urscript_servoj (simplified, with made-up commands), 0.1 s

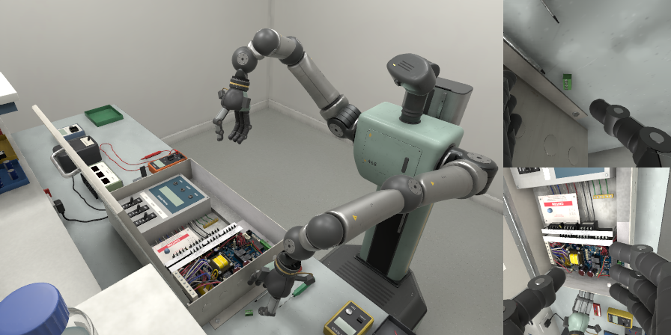R joints 157 38 -131 83 -80 39 -51, 586 -318 348, 39 10 -92, -92 4 -39, 42, tips 0 -30 145, 23 29 147, 0 29 147, -23 29 147. L joints 98 -6 -55 5 -79 -26 -30, 780 55 77, 31 -19 -93, 58 81 3, 69, tips 0 12 144, 23 -73 147, 0 -75 146, -23 -73 146. Torso joints 542. Camera 1138 431 874, -54 -62 -57, -75 66 -1
right: servoj([2.7405, 0.6581, -2.2842, 1.4428, -1.3998, 0.6762, -0.8865])
right: rq_move(171)
right: set_thumb([0.000, -0.030, 0.145])
right: set_index([0.023, 0.029, 0.147])
right: set_middle([0.000, 0.029, 0.147])
right: set_ring([-0.023, 0.029, 0.147])
left: servoj([1.7067, -0.1065, -0.9541, 0.0928, -1.3870, -0.4522, -0.5182])
left: rq_move(114)
left: set_thumb([0.000, 0.012, 0.144])
left: set_index([0.023, -0.073, 0.147])
left: set_middle([0.000, -0.075, 0.146])
left: set_ring([-0.023, -0.073, 0.146])
set_torso([0.542])

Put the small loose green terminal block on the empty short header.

right: rq_move(170)
right: set_thumb([0.000, -0.031, 0.145])
left: servoj([1.7065, -0.1090, -0.9365, 0.0848, -1.3828, -0.4688, -0.5282])
left: rq_move(111)
left: set_thumb([0.000, 0.015, 0.144])
left: set_ring([-0.023, -0.072, 0.146])
